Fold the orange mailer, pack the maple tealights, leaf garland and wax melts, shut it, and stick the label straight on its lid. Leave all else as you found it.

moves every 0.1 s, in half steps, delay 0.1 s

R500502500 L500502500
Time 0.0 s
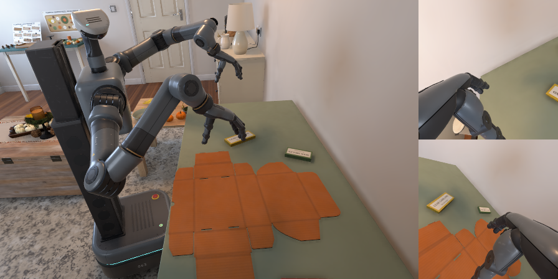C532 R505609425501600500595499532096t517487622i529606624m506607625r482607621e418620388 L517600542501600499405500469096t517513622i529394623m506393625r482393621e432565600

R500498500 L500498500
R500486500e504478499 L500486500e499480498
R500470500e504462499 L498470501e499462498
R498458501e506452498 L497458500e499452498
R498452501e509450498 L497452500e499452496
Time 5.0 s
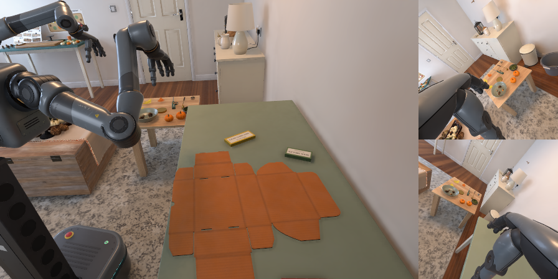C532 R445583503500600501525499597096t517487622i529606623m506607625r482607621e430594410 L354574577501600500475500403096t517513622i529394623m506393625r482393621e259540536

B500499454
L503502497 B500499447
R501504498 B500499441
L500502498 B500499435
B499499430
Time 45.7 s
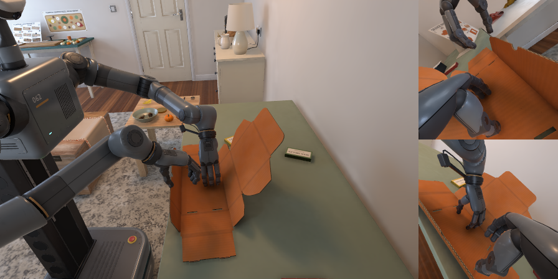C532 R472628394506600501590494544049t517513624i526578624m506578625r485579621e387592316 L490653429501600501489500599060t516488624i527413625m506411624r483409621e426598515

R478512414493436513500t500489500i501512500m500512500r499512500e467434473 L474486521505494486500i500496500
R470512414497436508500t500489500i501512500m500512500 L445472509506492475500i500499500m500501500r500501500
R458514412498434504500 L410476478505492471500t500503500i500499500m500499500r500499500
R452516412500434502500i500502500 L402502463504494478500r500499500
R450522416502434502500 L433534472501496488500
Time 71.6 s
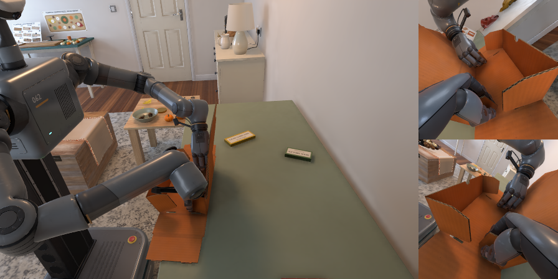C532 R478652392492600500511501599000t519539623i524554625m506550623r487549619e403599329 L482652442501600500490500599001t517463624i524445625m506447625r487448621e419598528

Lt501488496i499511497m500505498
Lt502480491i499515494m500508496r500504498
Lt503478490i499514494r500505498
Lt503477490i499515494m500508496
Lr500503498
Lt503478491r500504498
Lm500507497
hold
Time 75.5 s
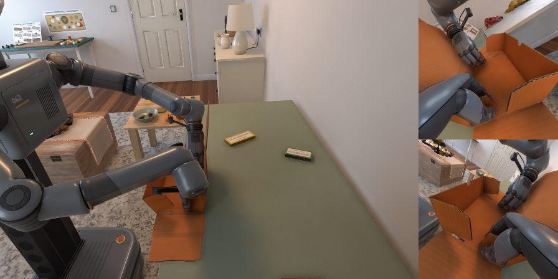C532 R475652392490600499501501600000t518539623i524554625m506551623r487549619e400597342 L475652443490600500482498598000t517462623i524448625m506450624r487451621e409596521

R528512502 L532514497 B485500496
R528512500 L530514497 B485500497
R526512500 L528514498 B486500497
R522510500 L526514498 B488500497
R520510502 L522514498 B490501497
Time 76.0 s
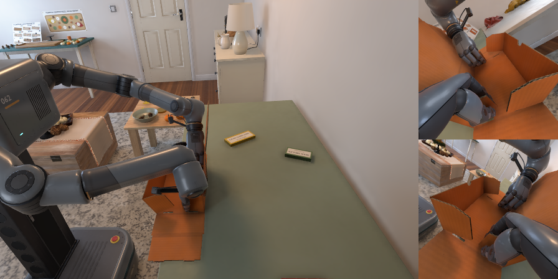C532 R475652392490600499501501600000t518539623i524554625m506551623r487549619e398594351 L475652443490600500483498598000t517462623i524448625m506450624r487452621e404595515

R518512502 L520514498i499515493m500504498r500502499 B491501498
R516512501t504521491m500495497 L516514497 B492501499
R512512503 L512514499 B494500500
R508512503 L508514499 B496500500
hold
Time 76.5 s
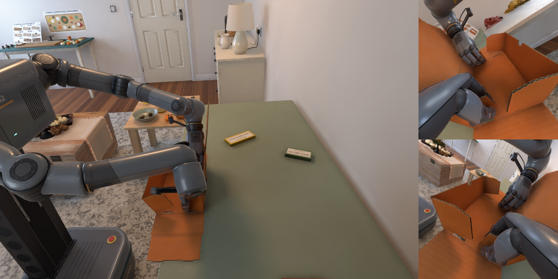C532 R474652391490600499501501600000t518539623i524554625m506551623r487549619e397591358 L475652442490600500483499599000t517462623i524448625m506450624r487452621e402594510

L502514496
R500510504500498502500 L502514498
L500514500
hold
hold
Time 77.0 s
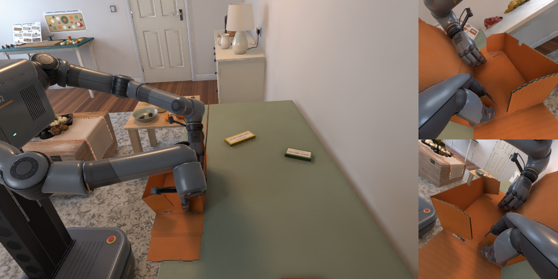C532 R474652392491600499501501600000t519539623i524554625m506551623r487549619e397591359 L475652443490600500483499599000t517462623i524448625m506450624r487452621e402594510

R504504500500500500500 L502514500500500500500 B500500500
Rt502516494i499490496m500496498 L502520500
Rt500505498i500497499m500499499 L502522502
Rt500499500i500501500m500501500r500501500
Rt500499500i500501500m500501500r500502500
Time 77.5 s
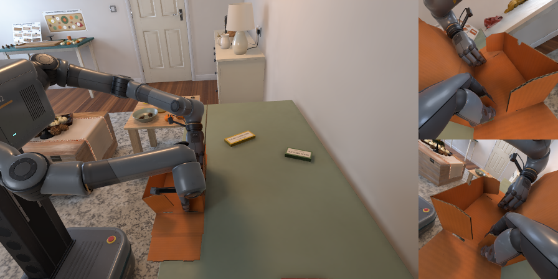C532 R474652392491600499501501600000t518538623i524554625m506552623r487549619e396591358 L475652442492600499483499599000t517462623i524448625m506450624r487452621e401595510

Rt500499500i500502500m500502500r500503500
Rt500499500i500502500m500503500r500503500
Rt500495500i501507500m500507501r499508501
Rt500488500i501512500m500513501r499514501
Rt499486500i501514500m500514501
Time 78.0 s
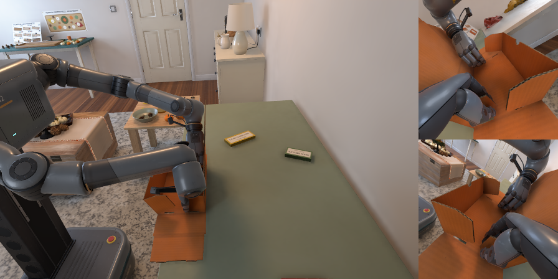C532 R474651392491600499501501600009t518533623i525560625m506558624r487556620e397591358 L475652442492600499483499599000t517462623i524448625m506450624r487452621e401595510

Rm500511501r499510501
Rt499496501m500506501r499508501
Rt500499500m500503500
Rr500504500 Lt503477491i499516493m500503499r500501500
hold
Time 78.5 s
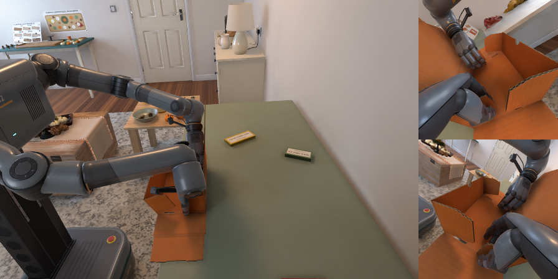C532 R474651392491600499501501600033t517522624i526572625m506571625r485571621e397591358 L475652442492600499483499599000t517462623i524448625m506450624r487452621e401595510

R504504500500502500500t500498500i500502500m500502500r500503500
R502488500503514494500t500493500i501507500m500508500r499508500
R498468498505528485500t500491500i501509500m500509500r499509500
R492450497507532485500
R489428495507532491500
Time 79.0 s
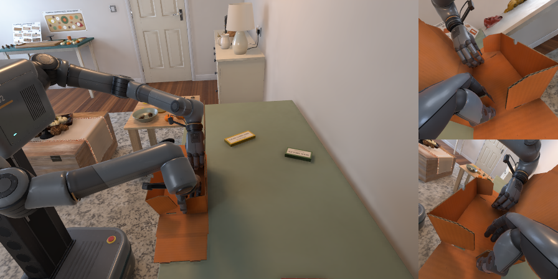C532 R474646391498600502515499599048t517515623i526579625m506579624r485579621e391594349 L475652443492600500483499599000t517462623i524448625m506449624r487452621e401595510

R489414489508530495500t500498500m500502500r500502500
R479420470510530495500t500493500i501506500m500507500r499507500
R465444453515530492500t500489500i501510500m500511500r499510500e428486423
R455474450527530485500t500491500i501509500m500509500
R452496456536530478500
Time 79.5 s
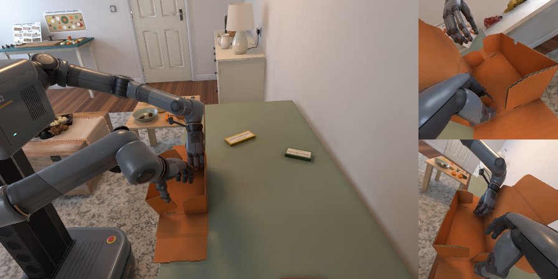C532 R465625383511598515545482588070t517504623i527590625m506590624r484590621e369593324 L475652443492600500483499599000t517462623i524448625m506449624r487452621e401595510

R452506460540530476500
R454508462540528476500
R457510466540528474500
R463514465536532476500
R473520468523534484500
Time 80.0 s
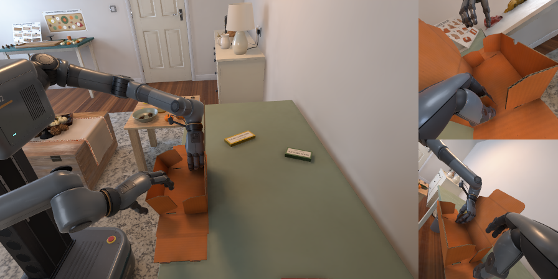C532 R454624375538584539556445562073t517502623i528591625m506592624r483591621e342599315 L475652443492600500483499599000t517462623i524448625m506449624r487452621e401595510

R479524472511536489500e431490491
R484528479507534489500e436516508
R485536485507532491500e436574546
R488542483505532491500e435608579
R490548479503534492500e441608598
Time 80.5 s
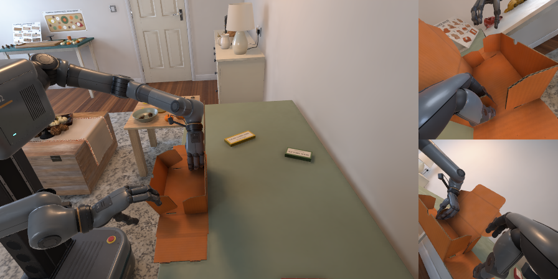C532 R448630369558575532565433537073t517502623i528591625m506592624r483591621e321607319 L475652443492600500483499599000t517462623i524448625m506449624r487452621e401595510

R492566475503542492500e440610630
R491586471503548492500e445604662
R502596484502534496500e476568623
R520594498
R536568503 Lt503478491i499517492m500503499r500503499
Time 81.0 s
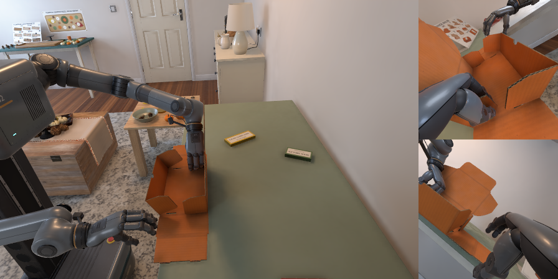C532 R447648363571569513568428513073t517502623i528591625m506592624r483591621e308632350 L475652443492600500483499599000t517462623i524448625m506449624r487451621e401595510

R546534502
R558512500
R566502500500500500500
R552470499500498500500
R526430501500494500500
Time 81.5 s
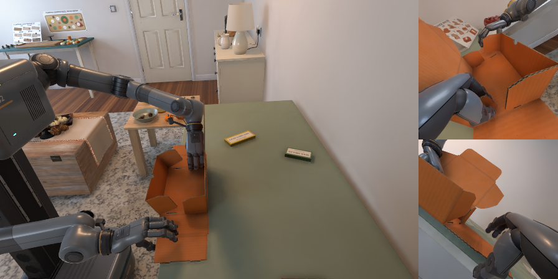C532 R461653363571569513568428513073t517502623i528591625m506592624r483591621e321635352 L475652443492600500483499599000t517462623i524448625m506449625r487452621e401595510

R509410513500490500500
R502412526500488502500 L500520500
R504420544500486500500
R504428560500484500500
R503444572500484502500t500502501
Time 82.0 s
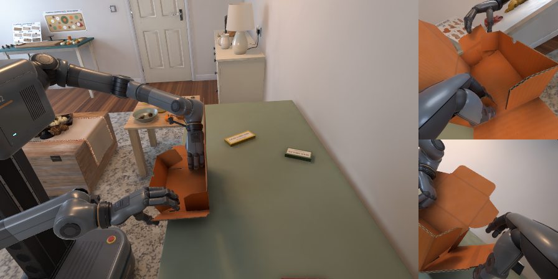C532 R462629370569569521566428520074t516501623i528591625m506592624r483591621e327631344 L475652443492600499483499599000t517463623i524448625m506450625r487452621e401595510

R504458582500486500500
R505476592502486500500t501503501
R504490588502488500500t503503501e531514533
R504502520500500500500t504509501i500497500m500498500e508508517
R503516443502512502500t507519502i500493500m500496500e482500498
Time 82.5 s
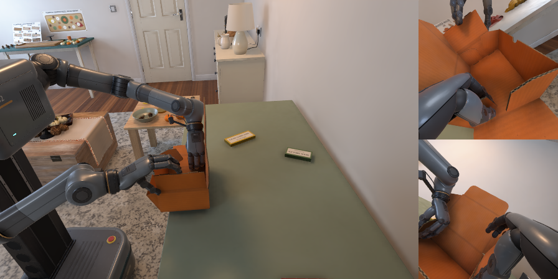C532 R462620391566569528563428529081t510494622i528591625m506592624r483591621e334633347 L476652443492600499482499598000t517463623i524449625m506450624r487453621e402594510

R497532406504520502500t506527501i499489500m500494500
R487544403502522500500
R461546425500522500500t502511499i500494500m500494500r500498500 Lm500501500
R435544450500522502500t501505499i500496500m500493500
R417540468500514504500t501497500i500501500m500498500r500499500
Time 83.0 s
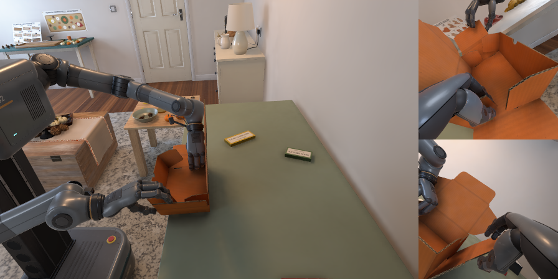C532 R456628370570569517567428517045t517520624i526579625m506584624r483591621e323633348 L476652443492600500483499599000t517463623i524449625m506450625r487453621e402594510

R411540474499504508500t500486501i501510500m500508500r500503500
R411550474497498512500t500478500i502517500m500515500r499506500
R417558476497494512500t500481500i501515500m500513500
R448542485499496508500
R483518494
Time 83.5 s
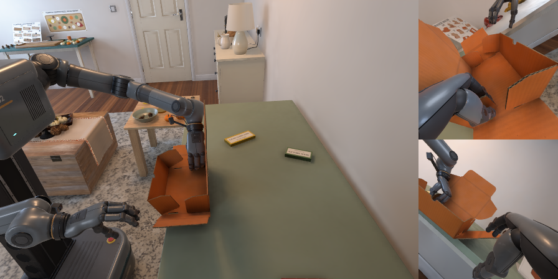C532 R431640363565575515573434517082t517498624i528596625m506596625r483596621e295624345 L476652443492600500483499599000t517463623i524449625m506450625r487453621e402594509

hold
hold
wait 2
Rt500499500i500501500r500499500
Rt500496499i500504499m500503500r501484499
Rt500493499i501507499m500507500r504458485
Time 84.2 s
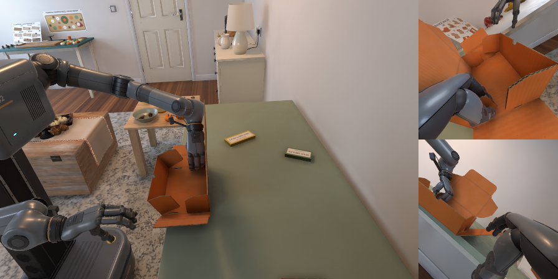C532 R431641363564575515573434517084t517497624i528597625m506597625r483596621e295624345 L476652443492600500483499599000t517463623i524449625m506450625r487453621e402594510

Rt500492498i501505499m500509500r504448461
Rt500494499i500504500m500507500r502464453
Ri500503499m500504500r501485463
hold
Rr500499494
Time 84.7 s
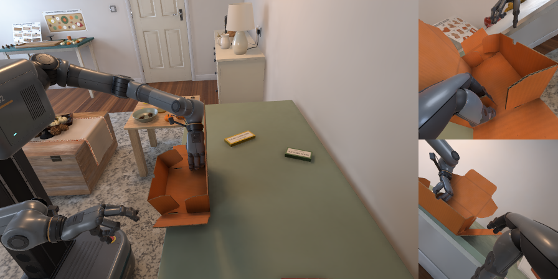C532 R431641363564575515573434517096t517487622i529605624m506606625r487540571e295624345 L476652443492600500483499599000t517463623i524449625m506450625r487453621e402594510

Ri500501500r500500497
hold
hold
hold
hold
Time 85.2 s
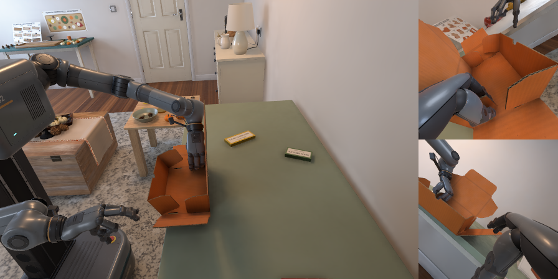C532 R431641363564575515573434517096t517487622i529606623m506607625r487540566e295624345 L476652443492600500483499599000t517463623i524449625m506450625r487452621e402594510

hold
hold
hold
hold
hold
hold
hold
hold
hold
hold
Lt504477491m500502499r500501500
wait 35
Rt500510502i499492501m500496500 L500520500499500508500
R506508497t500516502i499487501m500491500 L502520500499498512500
R522524480500496500500t500516501i499486501m500488500 L506522501499498514500
R541538462500492500500t500512500i499488500m500488500 L506524501499498514500
R550540459500492498500t500510500i499488500m500488500 L506526501499498512500t502476490i499514494m500506496r500503498
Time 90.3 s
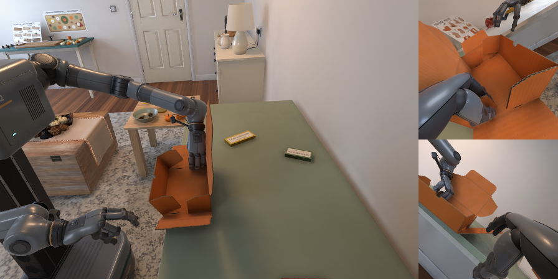C532 R434643360564575516573434518074t517503624i528592625m506596625r487540566e297623342 L476652443487599499482498598000t518463623i524449625m506450625r487453621e403594506

R555530469500494498500t500508500i499489500m500488500
R558518480500496500500t500508500i500495500m500488500
R562510492i500496500m500495500
R568506501i500497500m500495500
R569504507m500498500
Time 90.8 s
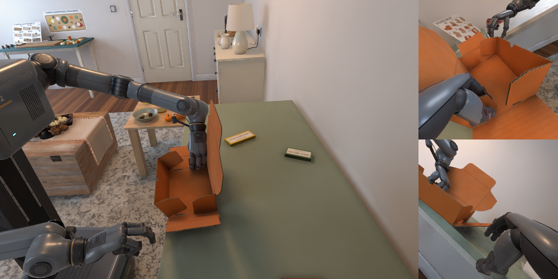C532 R451648355564574519571433521049t517515624i526579625m506581625r487540566e316620330 L476652442486599499482499598000t517463623i524448625m506450624r487453621e403593505

R545504506t500509499i500494499m500494499r500501498
R516506502t500501500i500499500m500499500r500501500
Rt500499500i500501500r500500501
hold
hold
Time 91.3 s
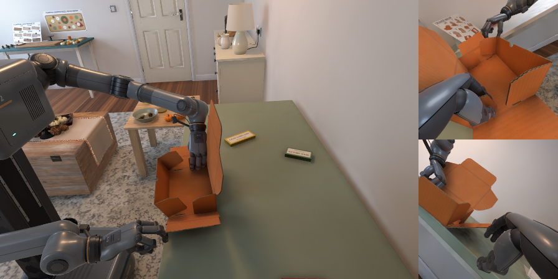C532 R456648355564574519571433521044t517517624i526577625m506578625r487540566e321622331 L476652442486599499482499598000t517463623i524448625m506450624r487453621e403593505

hold
hold
R506508501
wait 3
R468516503500508500500t500494500i501506500m500505500
R432526507500518500500t500489500i501511500m500511500
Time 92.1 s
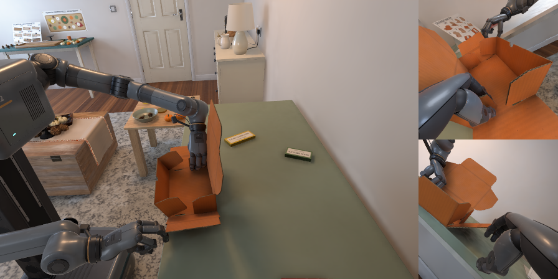C532 R455648356565574519571433521046t517516624i526578625m506578625r487540567e318624334 L476652442486599499482499598000t517463623i524448625m506450624r487453620e403593505

R416528506500522500500t500484500i501515500m500515500 L494520505501504508500
R416526504500524500500t500482500i502517500m500517500 L492518505501510508500
R418526504500524500500t500486500i501513500m500514500 L490516503501512506500
R422524504500522500500 L486516501501510506500
R452516501500514500500 L484516500501510506500
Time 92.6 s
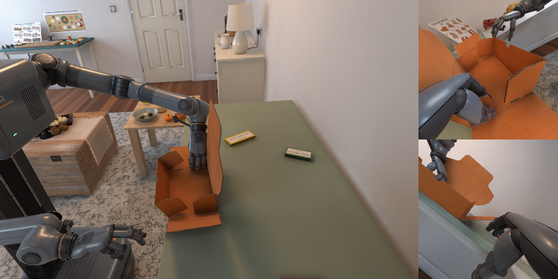C532 R434654356567574506574433507088t517495624i528599625m506599625r487540567e297631357 L476652443485599500487498599000t517463623i524448625m506450624r487453621e404593505

Rt500499500 L486516497501512506500
R502506500 L488516497499512506500
L486516497501512506500
L488516499501508506500
hold
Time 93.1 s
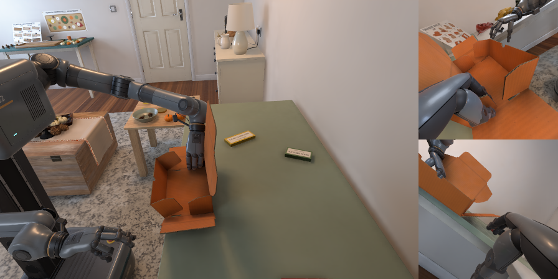C532 R428656356567574502574433502094t517492623i529601625m506602625r487540567e291630365 L473653443485599502496498600000t517463623i524448625m506450624r487452621e404593504

hold
hold
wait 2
R498502500
hold
hold
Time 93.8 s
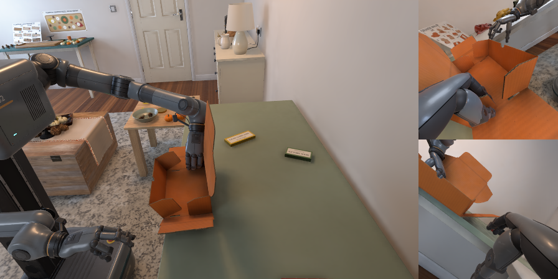C532 R427655357567574502574433502094t517492623i529601625m506602625r487540567e290630365 L473652443485599501497498600000t517463623i524448625m506450624r487452621e404593504

hold
L498524496500484502500t504479492i499513495m500505498
L502532496498470498500t504480493i499512495
L500532500498478500500t502481493i499511495m500504498r500502499
Lt502481493
Lt502481493i499509496
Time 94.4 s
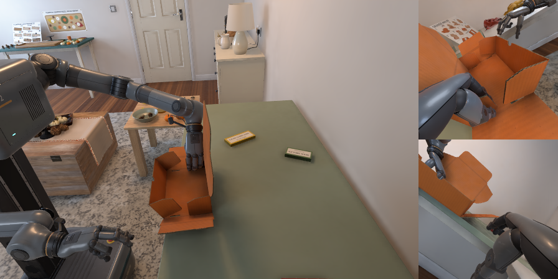C532 R427655357567574502574433502094t517492623i529601625m506602625r487540567e290630365 L474653442488599499483499599000t517464624i524450624m506450624r487452621e401595509

Lt502482494m500503499r500502499
L499528506501502506500
L495528509501506506500
L493528511501510506500
L491528511501510506500
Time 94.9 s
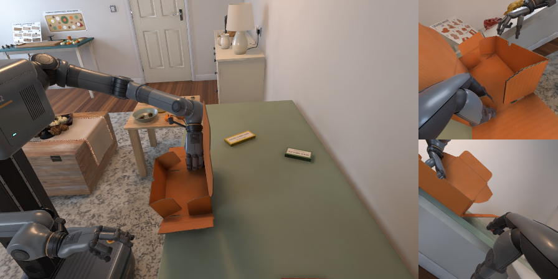C532 R427655356567574502574433502094t517492623i529601625m506602625r487540567e290630365 L473653442488599499484499599000t517464624i524449624m506450623r487452621e401595509

L489528511501510506500t502483494
L489528511501510506500
hold
L491528507
hold
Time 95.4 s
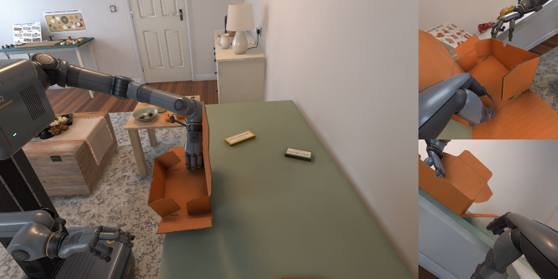C532 R427656356567574502574433502094t517492623i529601625m506602625r487540567e290630365 L473653443488599499492500600000t517464624i524449624m506450623r487451621e402595508

hold
R511504493500494500500 L486526503501498506500t502480493i499510496
R519504484500490502500 L480526502501496508500t503477491i499513495m500505498
R522504480500490502500 L478526500501496510500t503476490r500503499
R522506478500490500500 L476524498501496510500i499513494
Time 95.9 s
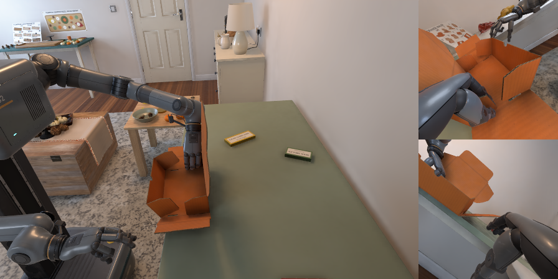C532 R429656355567574505574433505094t517492623i529601625m506602625r487540567e292629359 L471653444488599499491500600000t516464624i524449625m506450623r487451621e401596510

R522506480500490500500 L476524498499496508500
R518504482500490500500 L478524498499496508500
R513502489 L488528499
R510504495 L498530500499498508500
R530504503 L500530502
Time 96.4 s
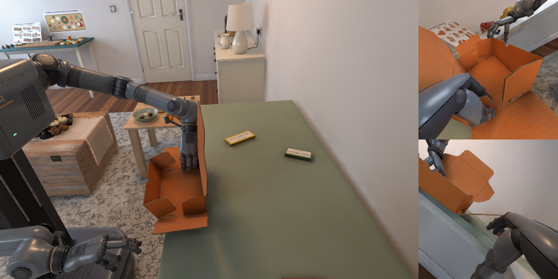C532 R434656350566574511573433511094t517492623i529601625m506602625r487540567e298624344 L468653443486599498487500599000t516464623i524450624m506451623r487452621e399597513

R559506506
R573506507
R567500510i500501500
R542472518498502502500
R515444527498504504500t500499500i500501500m500501500e508522537
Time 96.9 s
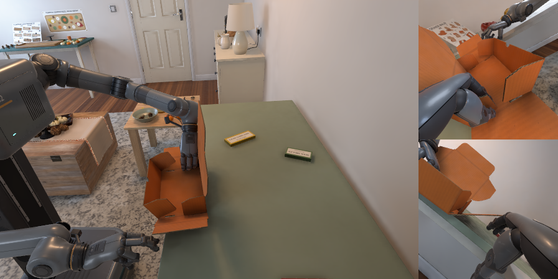C532 R447655352566574511573433511094t517492623i529602625m506602625r487540567e310630345 L468653443486599498486500599000t516464623i524450624m506451623r487452620e399597513

R501434536498504504500e500524546
R500442538498504504500e504520542 Le505494493
R502468524e504512524
R505494508500502502500
R504506500500500502500
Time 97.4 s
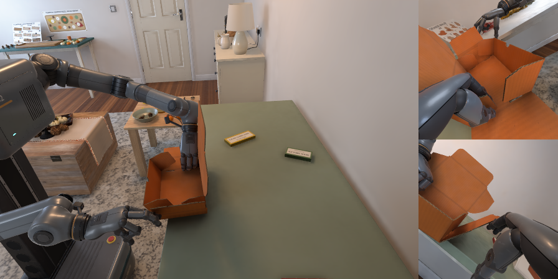C532 R447640360564576508576435509095t517491623i529602625m506603625r487540567e312635355 L468653443486599498486500599000t516464623i524450624m506451623r487452620e400596513

hold
hold
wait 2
R508508499
hold
R508506501
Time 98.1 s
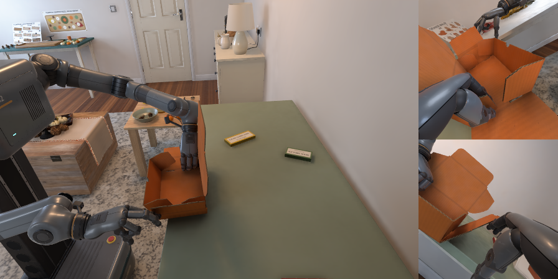C532 R448640360564576508576435509095t517491623i529602625m506603625r487540567e312635355 L468653443486599498486500599000t516464623i524450624m506451623r487452620e400596513

hold
hold
hold
Re501494486
Re498482460
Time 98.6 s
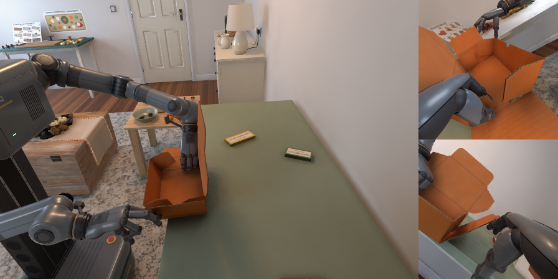C532 R448640360564576508576435509095t517491623i529602625m506603625r487540567e312635355 L468653443486599498486500599000t516464623i524450624m506451623r487452620e400596513

R506508497i500501500e498472442
Re500468440
Re503468445
Re503468449
Ri500501500e505468451
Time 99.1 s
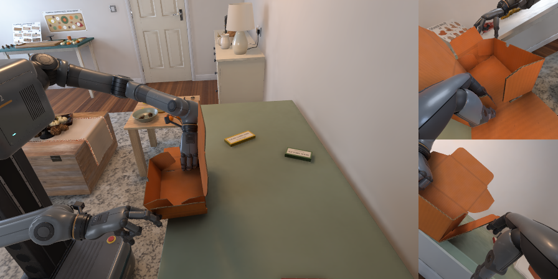C532 R448640360564576508576436509095t517491623i529602625m506603625r487540567e312629342 L468653443486599498486500599000t516464623i524450624m506451623r487452620e400596513

R504506500e508468453
Re508466455
Re510464457
Re512464459
R506506499500502500500e512462459
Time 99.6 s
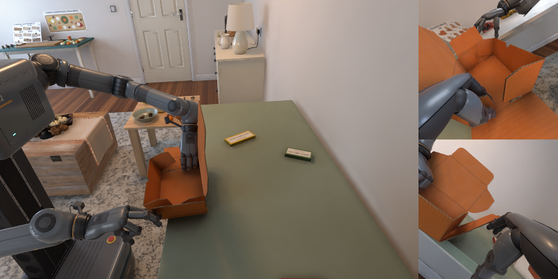C532 R448640360564577508576436510095t517491623i529602625m506603625r487540567e314621332 L468653443486599498486500599000t516464623i524450624m506451623r487452620e400596513

Re514458458
Re511464467
R506506499502498500500
hold
R504506500
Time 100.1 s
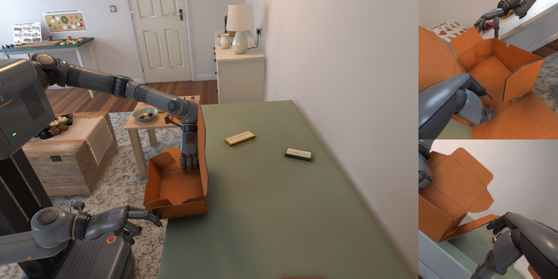C532 R448640360564576508576435509095t517491623i529602625m506603625r487540567e316615326 L468653443486599498486500599000t516464623i524450624m506451623r487452620e400596513

hold
R506502503t500499500i500501500m500501500
R510486521500500502500
R512468543t500499500i500502500m500502500
R505468556500500498500t500499500i500502499e532472475
R498476564499502492500t500498500i500503499m500502500e514508503
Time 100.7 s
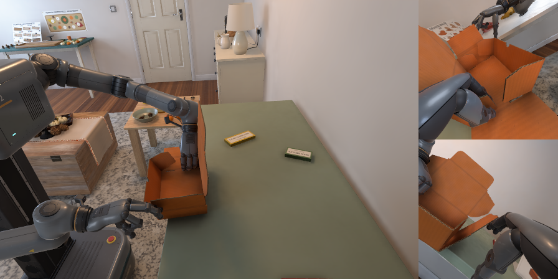C532 R449636365564576508576436509096t516490623i529603625m506604625r487540567e320612322 L468653443486599498486500599000t516464623i524450624m506451623r487452620e400596513

R495484571501502488500i500503499e504536526
R495494573503502486500t500502501i500499501m500498500e502546538
R499502568502504484500i500496501m500497500e503550548
R506506560500504484500t500508502m500499500e501552556
R514508545502504480500t500507501i499495500m500496500e494550565
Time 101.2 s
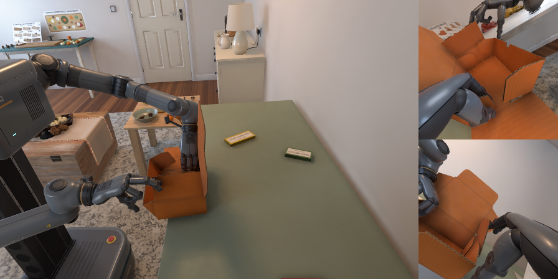C532 R447631383573568507568427506096t517490623i529602625m506604625r487540567e321622331 L468653443486599498486500599000t516464623i524450624m506451623r487452620e400596513

R519512532502502476500t500509500i499492500m500493499e492544565
R520518524502500480500t500499500i499489500m500489500e500530546
R521520526500496484500i500503500m500488500e514514521
R521522526500490496500m500488500e519506506
R519524526499488506500t501506501i500496500m500499500
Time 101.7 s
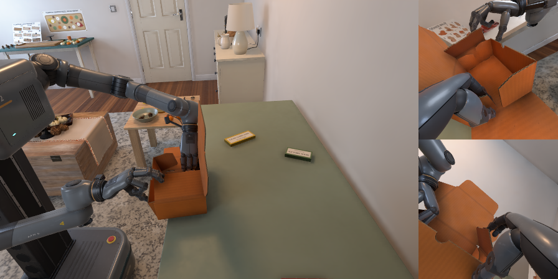C532 R451632392584553506553415504083t516494624i528594625m506593625r487540567e321632345 L468653443486599498486500599000t516464623i524450624m506451623r487452620e400596513

R514516517499492506500i499489500m500502500r500500498
hold
Rt501506501r500500497
Rt501506501i500496501m500499500
R506508499500500502500
